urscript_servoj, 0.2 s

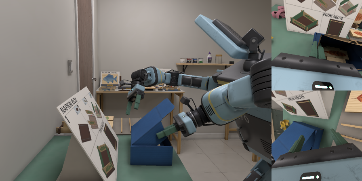R joints 124 52 -88 92 -68 59 21, 606 -202 143, 27 59 -76, 32 -80 -50, 89. L joints 139 27 -118 131 -153 80 112, 534 75 118, 88 -12 -45, -14 -99 -1, 2. Torso joints 371. Base. Camera 723 748 387, -14 -98 -15, -99 14 1
servoj([2.1725, 0.9146, -1.5415, 1.6084, -1.1857, 1.0366, 0.3698]) # right
rq_move(49) # right
servoj([2.4303, 0.4735, -2.0550, 2.2888, -2.6723, 1.4017, 1.9630]) # left
rq_move(250) # left
set_torso([0.371])
set_base([0.000, 0.000, 0.0000])

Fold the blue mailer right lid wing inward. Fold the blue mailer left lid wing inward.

servoj([2.1260, 0.7764, -1.5086, 1.4740, -1.0951, 1.0728, 0.3376]) # right
rq_move(23) # right
servoj([2.4273, 0.4753, -2.0566, 2.2906, -2.6836, 1.4023, 1.9683]) # left
rq_move(255) # left
set_base([0.000, 0.000, -0.0001])
